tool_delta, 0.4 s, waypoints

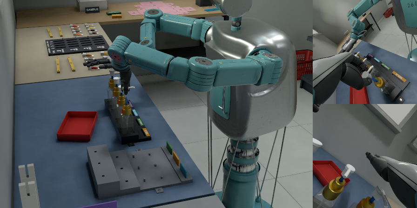R -216 675 1649, -49 84 -22, -82 -53 -20, 30, tips 56 104 75, 26 143 97, 4 153 102. L -116 630 1437, 1 100 1, 12 1 -99, 10, tips 15 -33 123, 24 -58 125, 6 -58 125. Base. Camera 839, 0 43 90, 100 0 0

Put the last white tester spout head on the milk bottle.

R500500500500500500500t501500500i500500500m500500500 L500501511501502507490t501485495i498507497m500508497 B500500500
